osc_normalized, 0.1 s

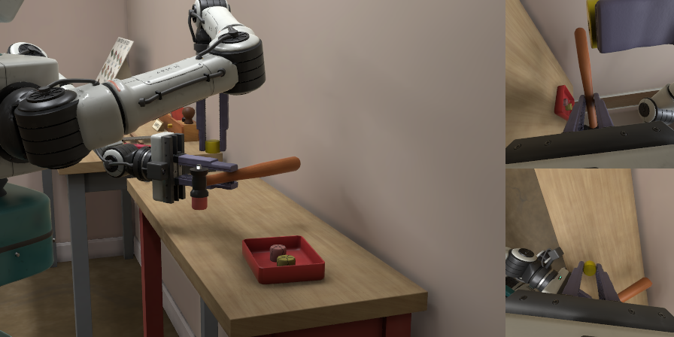R 530 -95 156, 0 1 -100, 58 -82 0, 29. L 440 -217 125, 12 -99 0, 0 0 100, 21. Base. Camera -563 -1091 442, 76 62 -22, 63 -77 0

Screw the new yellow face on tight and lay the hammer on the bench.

[-0.083, -0.090, 0.063, 0.001, 0.005, 0.057, 1.00, 0.000, 0.000, 0.000, 0.000, 0.000, 0.000, 1.00, 0.000, 0.000, 0.000]
